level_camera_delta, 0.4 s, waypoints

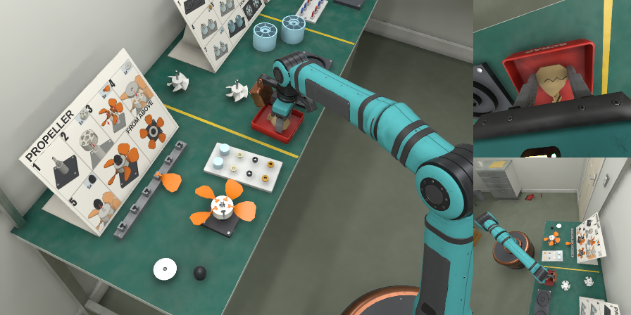R 168 1101 926, 0 100 0, -47 0 -88, 51. Camera 1920, 2 81 58, 100 -2 0

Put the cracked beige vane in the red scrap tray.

R500501500500500500514
